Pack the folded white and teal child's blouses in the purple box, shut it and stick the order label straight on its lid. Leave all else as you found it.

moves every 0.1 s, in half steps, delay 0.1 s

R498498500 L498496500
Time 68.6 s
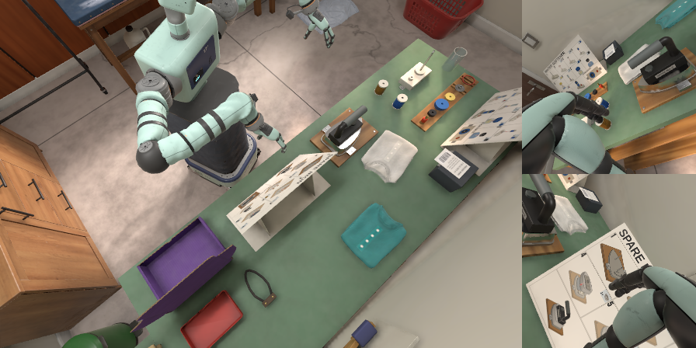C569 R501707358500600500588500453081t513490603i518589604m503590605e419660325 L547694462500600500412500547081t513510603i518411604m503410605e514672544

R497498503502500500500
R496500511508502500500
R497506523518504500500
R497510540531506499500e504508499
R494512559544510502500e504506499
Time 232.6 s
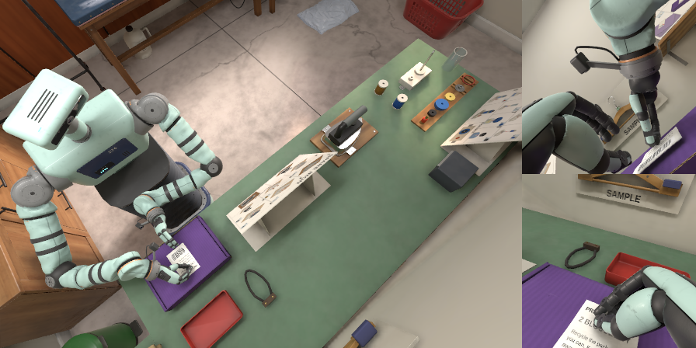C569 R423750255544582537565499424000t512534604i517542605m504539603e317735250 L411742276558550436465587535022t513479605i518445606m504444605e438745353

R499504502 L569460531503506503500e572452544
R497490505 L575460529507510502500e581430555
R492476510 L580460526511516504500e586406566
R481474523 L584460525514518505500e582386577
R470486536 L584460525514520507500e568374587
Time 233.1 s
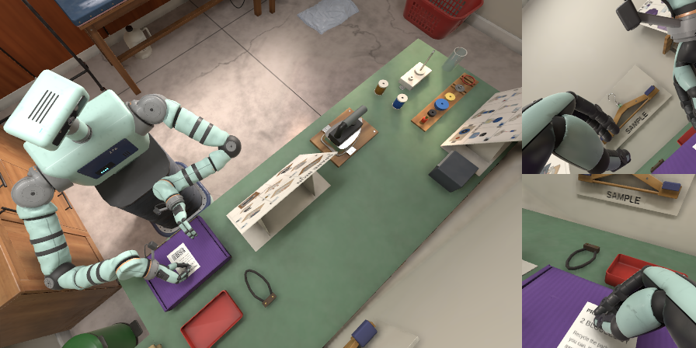C569 R422747256544582537564500424000t512534604i517542605m504540604e317734249 L431732283549556433466583545020t513478605i518445606m504444605e459728367

R471502534 L582458526512520507500e552368597
R481514523 L582460526512520507500
R490518511 L582462524514520507500
R497516505 L577464521514518507500
R498510500 L559470517510514506500
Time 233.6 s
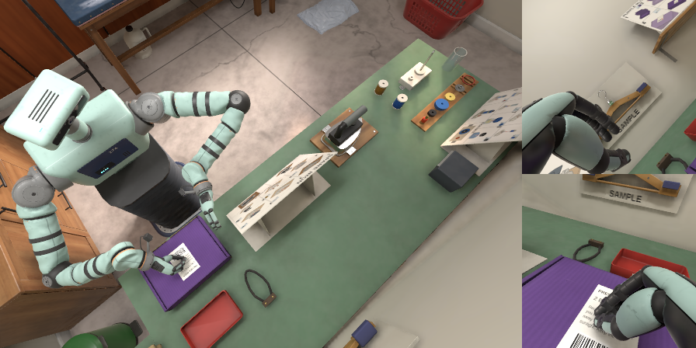C569 R417749262544582537564500424000t512534604i517542605m504540604e312736250 L454723290533567433471574560020t513477605i518445606m504444605e470695393

L538480512505510505500
L518488506503506503500
R496504501
R495490505
R490476511
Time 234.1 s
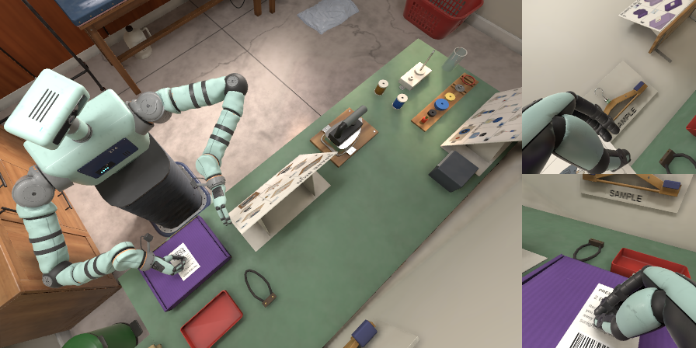C569 R417750262544582537565500424000t512534604i517542605m504540604e312737250 L461719292526570434473571565020t513477605i518445606m504444605e469686404

R480474521
R469488534
R471504534
R481516523
R490520511
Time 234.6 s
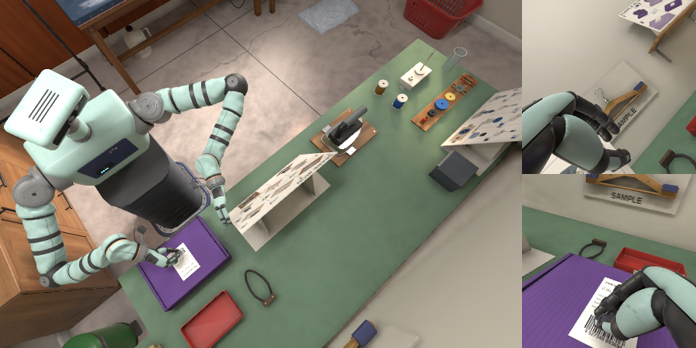C569 R412748269544582537564499424000t512534604i517542605m504541604e310737250 L461719292526570434473571565020t513477605i518445606m504444605e469686404

R497516503
R498508500
L498498500
hold
hold
hold
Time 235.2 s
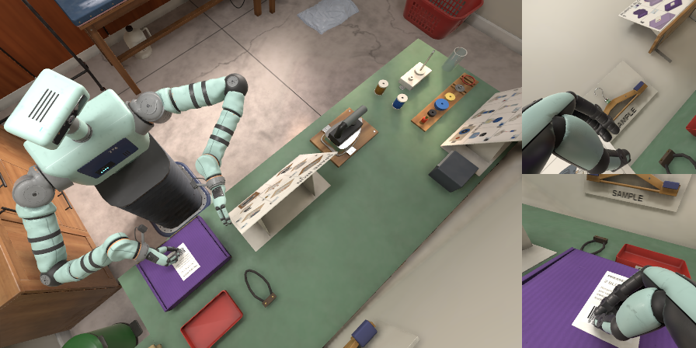C569 R411750269544582537565499424000t512534604i517542605m504540604e308739251 L461719292526570434473571565020t513477605i518445606m504444605e469686404

hold
L496496499
L495498497
L495498497
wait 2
R498486500 Lt500501500i500499500m500499500
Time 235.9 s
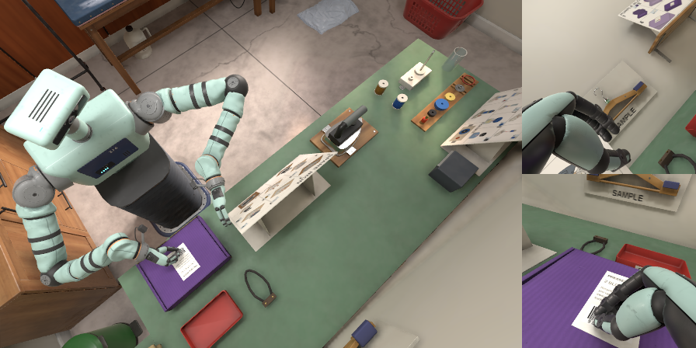C569 R411750269544582537565499424000t512534604i517542605m504540604e308739251 L461720292526570434473571565020t513477605i518445606m504444605e469687403

R496466499t501499501i500501501m499504502 Lt500506500i500493500m500493500
R487444491t500489502i501513502m499512502 Lt500512500i500488500m500488500
R475432479t500479501i501521501m500521501 Li500489500
R459432465t500479500i500521499m500522500
R448438453500500500500
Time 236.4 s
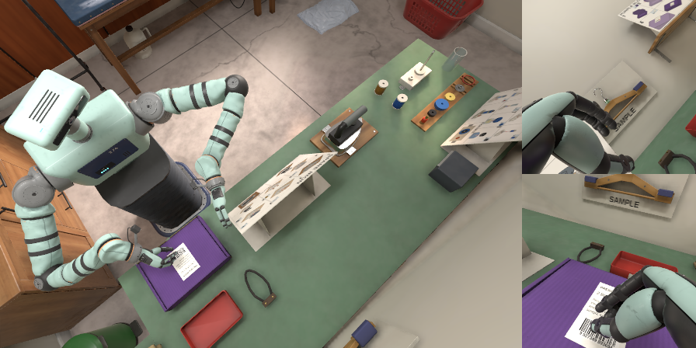C569 R409740267544582537564500423015t513525605i518553608m503552606e308732247 L461720292526570434473571565040t513487605i518434606m504434605e469687403

R442442446m500509499
R442444446
R445446449e445460495
R450450452i500501500e452466499
R461460464
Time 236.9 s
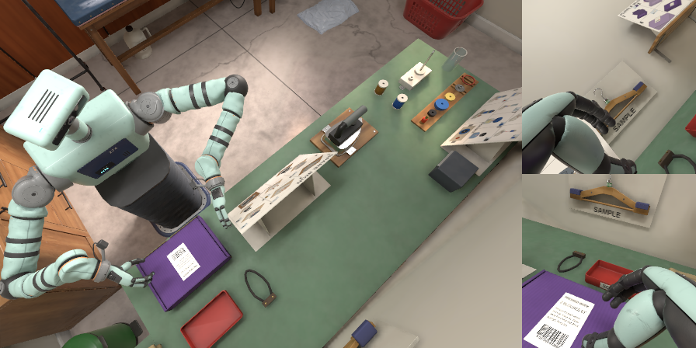C569 R394724253544582537564500423044t513511605i518567606m503568605e291719243 L461719291526570434473571565045t513489605i518432606m504432605e469687403

R474474477
R487486489
hold
hold
hold
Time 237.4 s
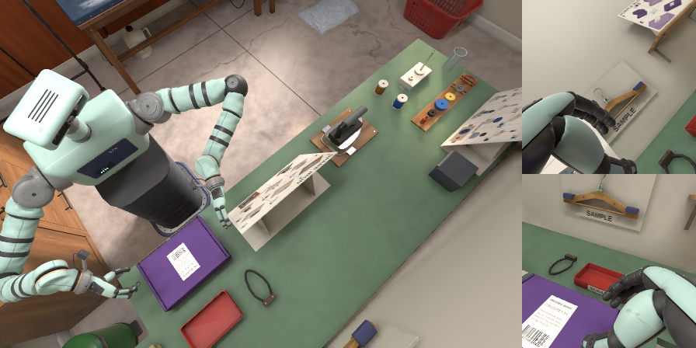C569 R388718247544582537564500424045t513510605i518568606m503569605e285714243 L461720291526570434473571565045t513489605i518432606m504432605e469687403

hold
hold
L499496504
hold
hold
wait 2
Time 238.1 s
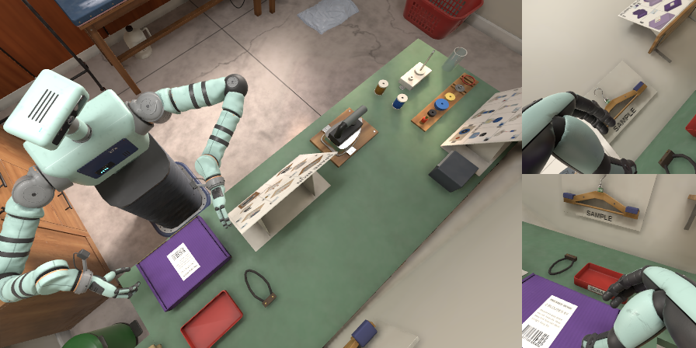C569 R388718247544582537564500424045t513510605i518568606m503569605e285714243 L461719292526570434473571565045t513489605i518432606m504432605e469686404

hold
hold
hold
hold
hold
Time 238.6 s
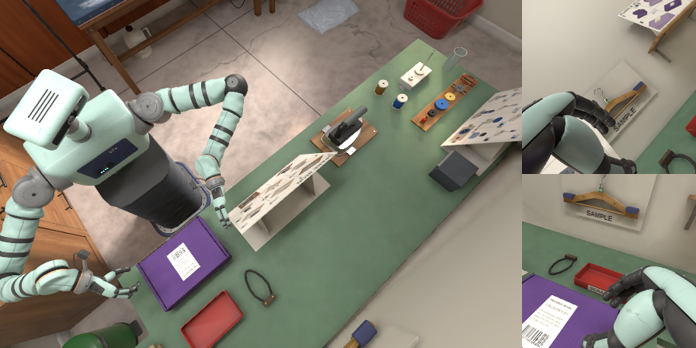C569 R388719247544582537564500424045t513510605i518568606m503569605e285714243 L461719292526570434473571565045t513489605i518432606m504432605e469686404

done
